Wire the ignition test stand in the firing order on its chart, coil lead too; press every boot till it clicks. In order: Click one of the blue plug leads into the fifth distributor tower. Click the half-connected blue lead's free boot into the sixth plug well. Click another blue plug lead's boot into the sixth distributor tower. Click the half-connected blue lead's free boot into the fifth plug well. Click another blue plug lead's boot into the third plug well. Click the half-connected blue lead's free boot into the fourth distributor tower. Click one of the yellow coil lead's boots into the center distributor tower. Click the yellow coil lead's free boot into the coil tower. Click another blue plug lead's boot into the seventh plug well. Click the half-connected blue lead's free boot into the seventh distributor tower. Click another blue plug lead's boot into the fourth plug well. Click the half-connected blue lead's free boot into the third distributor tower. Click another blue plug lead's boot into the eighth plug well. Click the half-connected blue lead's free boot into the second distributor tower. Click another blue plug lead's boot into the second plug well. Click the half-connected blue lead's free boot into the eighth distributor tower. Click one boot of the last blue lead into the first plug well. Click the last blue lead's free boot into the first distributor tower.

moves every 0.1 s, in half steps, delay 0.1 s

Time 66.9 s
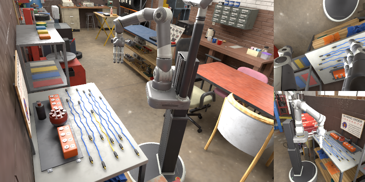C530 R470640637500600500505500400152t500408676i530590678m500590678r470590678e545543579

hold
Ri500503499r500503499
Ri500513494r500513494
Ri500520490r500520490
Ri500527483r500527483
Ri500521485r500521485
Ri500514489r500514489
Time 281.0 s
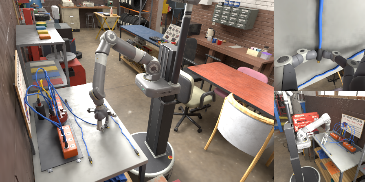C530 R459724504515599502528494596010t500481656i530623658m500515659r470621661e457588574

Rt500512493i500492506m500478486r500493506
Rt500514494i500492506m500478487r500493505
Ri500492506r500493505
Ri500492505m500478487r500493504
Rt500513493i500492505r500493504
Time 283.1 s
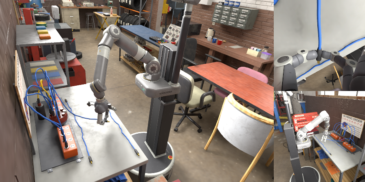C530 R458705505510599502524495597008t500483656i530625657m500514659r470626655e467572580

R495374497502486527500e565434532
R484376497502484533500
R474380496504482541500
R462388493504484547500
R443406491504484551500
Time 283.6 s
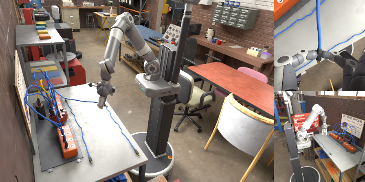C530 R453671504478598503510499599008t500483656i530625657m500514659r470626655e492552585

R426428492502486554500
R412448492500486554500
R404462495500486552500
R403476499499486551500
R410492499498486547500
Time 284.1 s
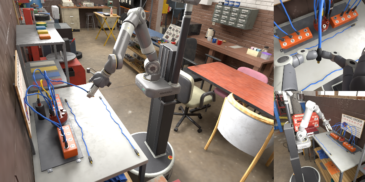C530 R430654502435576499497499600008t500483656i530625657m500514659r470626655e502548581

R417510503498484540500
R425528509497484537500
R433544515496482535500e430538497
R443558514496480533500e415550502
R452570513493476530500e404562507
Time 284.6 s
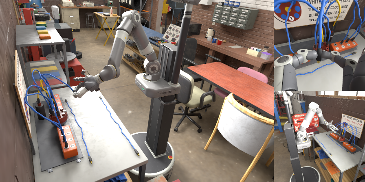C530 R408659504414549487482496598008t500483656i530625657m500514659r470626655e486556579

R456578512489474526500e396576516
R456578506487472525500e391592522
R455572495487472525500e399602526
R458560488486476521500
R463548489486482517500
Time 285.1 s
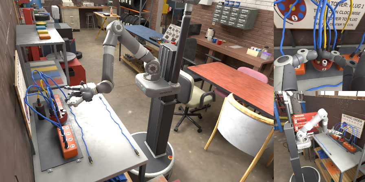C530 R395678505411525462460498592008t500483656i530625657m500514659r470626655e461579585

R469534489490486514500
R476524491493488511500
R486514496495494506500
R496506499
hold
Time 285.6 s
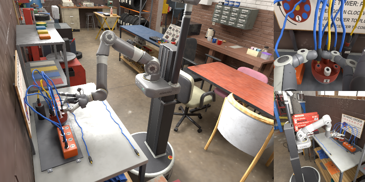C530 R389684502413514452452500588008t500483656i530625657m500514659r470626655e454590587

hold
hold
hold
R501508502
R501514502
R503514501
